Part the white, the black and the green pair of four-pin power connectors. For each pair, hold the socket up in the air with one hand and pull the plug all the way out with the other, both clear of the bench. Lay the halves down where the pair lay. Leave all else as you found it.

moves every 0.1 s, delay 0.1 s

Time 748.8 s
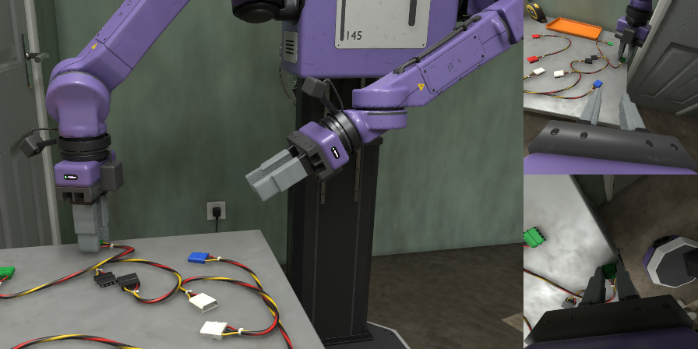C517 R437583422500600500511500599023e489468450 L494562427416550478474500597034e606495473

R499486498500496500500
R497482496500492500500
R492482490500483500500
R488484485500475500500
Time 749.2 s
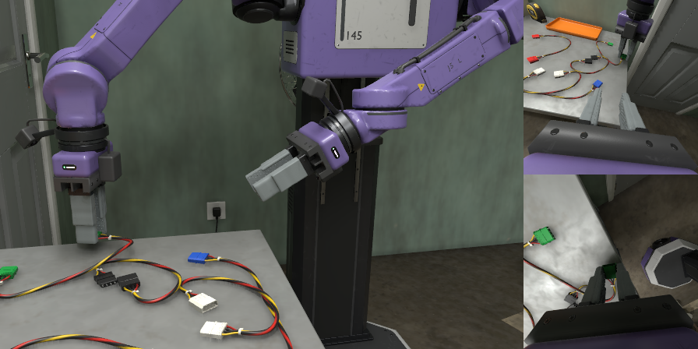C517 R436579422500600500506500600023e489466451 L494562427416550478474500597034e606495473

R484490480500465500500
R481495476500459500500e487512498
R480499475499457500500e489520495
R481503475499458500500e492527493
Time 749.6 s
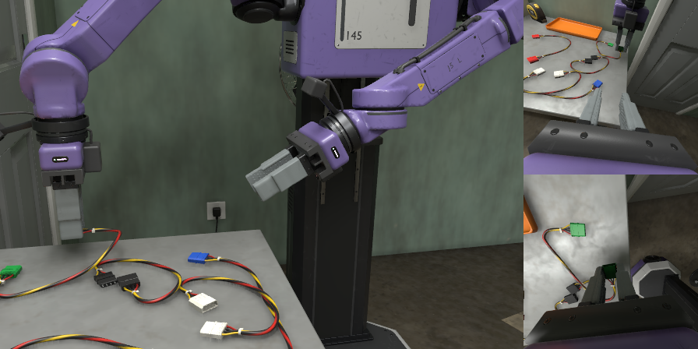C517 R431575415500600501468499595023e485466451 L494562427416550478474500597034e606495473

R484507479499465500500e489524495
R488512484499472500500e490523496
R492516490499482500500e494523496
R496517495
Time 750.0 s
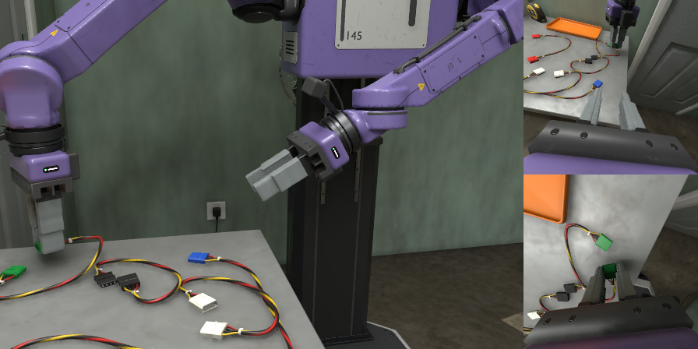C517 R426578408500600500435500576023e482474449 L494562427416550478474500597034e606495473

R499514498500496501500
R500509499
R501505500
R500502500500500500511
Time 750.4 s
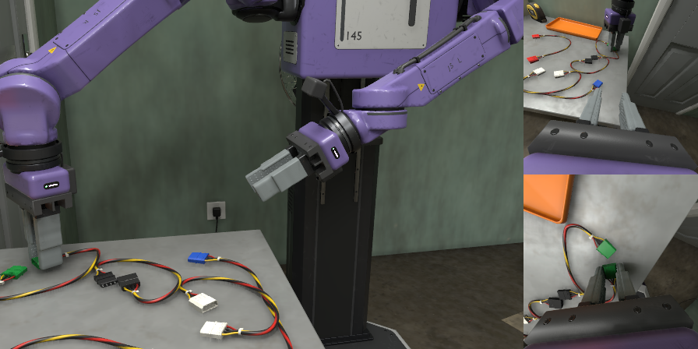C517 R425582408500600500430500572023e481480449 L494562426416550478474500597034e606495473

hold
hold
hold
hold
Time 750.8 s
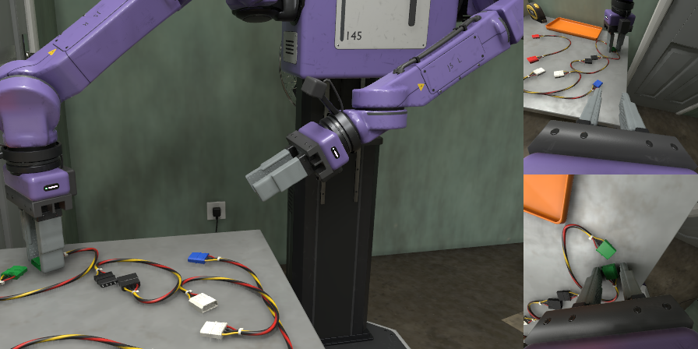C517 R425583408500600500430500572034e481480449 L494562427416550478474500597034e606495473

hold
hold
hold
hold
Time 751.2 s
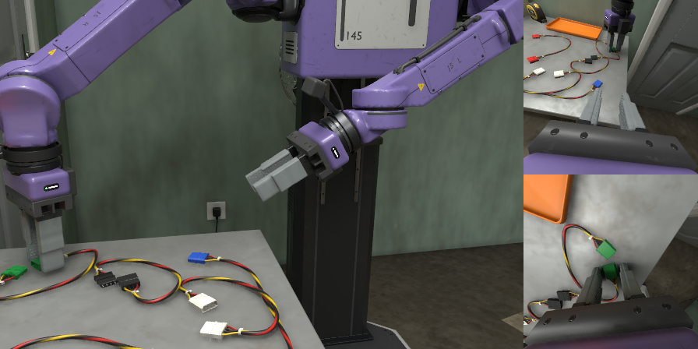C517 R425583408500600500430500572034e481480449 L494562427416550478474500597034e606495473

R501496500 L505496505
R501490500 L510490510500500500532
R501480498 L516483517
R502469496500500500514 L520478521
R502456490 L521479521
